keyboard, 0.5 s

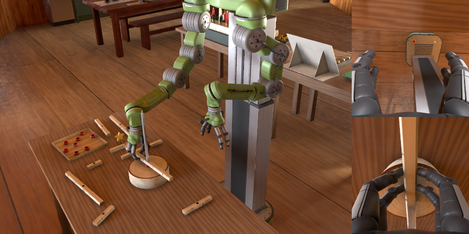R -240 1042 1506, 0 100 0, 76 0 65, 20, tips 19 -18 145, 18 18 145, -18 18 145, -18 -17 145. L 135 945 1478, 0 100 0, -54 0 84, 126, tips 18 74 147, 18 -74 147, -18 -74 147, -18 74 147. Base. Camera 1131, -3 48 88, 100 6 0

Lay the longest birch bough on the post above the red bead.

R> d15 r1 s17 x15 thumb -1 0 1 index 1 0 0 middle 1 0 0 ring 1 0 0
